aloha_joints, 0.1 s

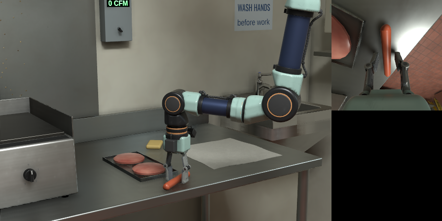R joints -36 1 93 0 -94 99, 282 203 21, 0 0 -100, -90 -44 0, 41. Torso joints 481. Base. Camera -914 1055 521, 81 -55 -20, -56 -83 -1
[-0.622, 0.014, 1.626, 0.001, -1.639, 1.733, 0.43, 0.481, 0.000, 0.000, 0.000]

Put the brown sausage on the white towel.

[-0.623, 0.012, 1.616, 0.000, -1.621, 1.734, 0.43, 0.481, 0.000, 0.000, 0.000]
